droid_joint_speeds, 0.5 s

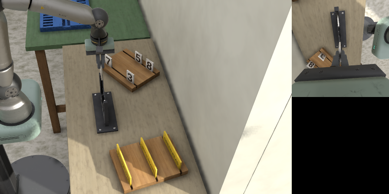R joints -25 0 -23 114 0 66 -88, 423 13 232, -1 0 -100, -100 0 1, 5. Torso joints 456. Camera 348 -1098 1170, 17 68 -71, 98 -20 4

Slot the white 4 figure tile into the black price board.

[0.01, 0.03, 0.00, 0.06, 0.01, -0.09, -0.01, 1.00, 0.000]
